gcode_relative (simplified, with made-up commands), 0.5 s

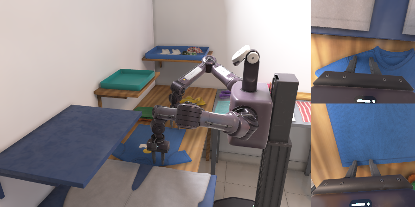R 474 -191 800, 0 0 -100, 100 -1 0, 36. L 477 203 799, 0 0 -100, 100 -2 0, 36. Base. Camera 138 1322 1624, 27 -88 -39, -96 -28 -3

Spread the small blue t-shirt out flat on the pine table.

T1 G91 G1 X-0.1 Y0.2 Z-2.7
T2 G91 G1 X-0.2 Y-0.1 Z-5.7
